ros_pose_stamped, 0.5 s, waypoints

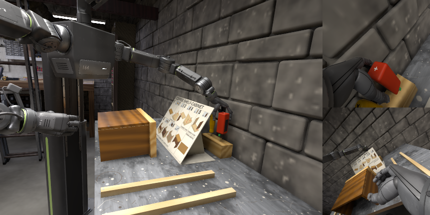R 283 -279 248, -47 85 -22, 88 45 -13, 30, tips 12 18 104, 18 61 105, 3 61 106, -10 62 102, -23 63 92. L 694 305 192, 10 -5 -99, -89 -45 -7, 68, tips 13 1 105, 20 -80 105, 5 -80 105, -9 -34 55, -18 -33 50. Base. Camera 787 -660 406, -41 89 -19, 90 43 5
right_pose: {position: {x: 0.2831, y: -0.2790, z: 0.2482}, orientation: {x: -0.441, y: -0.645, z: -0.280, w: 0.558}}
right_gripper: {position: 0.0297}
right_thumb: {thumb_x: 0.0124, thumb_y: 0.0183, thumb_z: 0.1045}
right_index: {index_x: 0.0178, index_y: 0.0605, index_z: 0.1053}
right_middle: {middle_x: 0.0032, middle_y: 0.0606, middle_z: 0.1056}
right_ring: {ring_x: -0.0105, ring_y: 0.0616, ring_z: 0.1021}
right_little: {little_x: -0.0230, little_y: 0.0632, little_z: 0.0917}
left_pose: {position: {x: 0.6940, y: 0.3055, z: 0.1916}, orientation: {x: -0.850, y: 0.523, z: -0.057, w: 0.004}}
left_gripper: {position: 0.0685}
left_thumb: {thumb_x: 0.0130, thumb_y: 0.0012, thumb_z: 0.1046}
left_index: {index_x: 0.0200, index_y: -0.0802, index_z: 0.1049}
left_middle: {middle_x: 0.0052, middle_y: -0.0795, middle_z: 0.1051}
left_ring: {ring_x: -0.0087, ring_y: -0.0340, ring_z: 0.0552}
left_little: {little_x: -0.0181, little_y: -0.0325, little_z: 0.0498}
base: {forward: 0.0000, left: 0.0000, turn_left: 0.000}

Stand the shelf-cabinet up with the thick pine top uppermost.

right_pose: {position: {x: 0.2830, y: -0.2790, z: 0.2483}, orientation: {x: -0.441, y: -0.645, z: -0.280, w: 0.558}}
right_thumb: {thumb_x: 0.0125, thumb_y: 0.0182, thumb_z: 0.1045}
right_index: {index_x: 0.0174, index_y: 0.0612, index_z: 0.1056}
right_middle: {middle_x: 0.0034, middle_y: 0.0613, middle_z: 0.1057}
right_ring: {ring_x: -0.0105, ring_y: 0.0615, ring_z: 0.1022}
left_pose: {position: {x: 0.6948, y: 0.3053, z: 0.2623}, orientation: {x: -0.850, y: 0.524, z: -0.057, w: 0.003}}
left_gripper: {position: 0.0686}
left_thumb: {thumb_x: 0.0136, thumb_y: 0.0012, thumb_z: 0.1045}
left_index: {index_x: 0.0201, index_y: -0.0800, index_z: 0.1049}
left_middle: {middle_x: 0.0052, middle_y: -0.0791, middle_z: 0.1051}
left_ring: {ring_x: -0.0087, ring_y: -0.0340, ring_z: 0.0549}
left_little: {little_x: -0.0173, little_y: -0.0323, little_z: 0.0498}
base: {forward: -0.0001, left: 0.0000, turn_left: 0.000}
